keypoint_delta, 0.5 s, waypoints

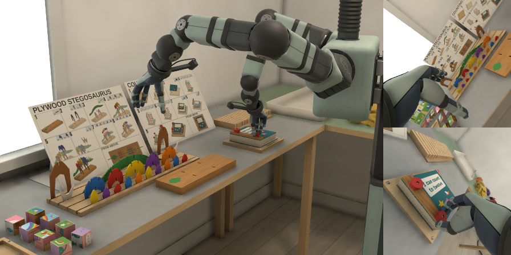R 259 623 1946, 1 100 -1, 52 0 85, 22, tips 12 20 104, 22 54 105, 7 56 105, -8 36 47. L -113 369 1391, 0 100 -1, 68 -1 -73, 81, tips 13 10 103, 18 -89 104, 3 -89 105, -11 -90 102. Base. Camera 694, 0 30 96, 100 0 0

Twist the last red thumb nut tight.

R500500501493500489506500510t500496500i499509500m499507500r500498506 L500500500500500500500500500 B500500500
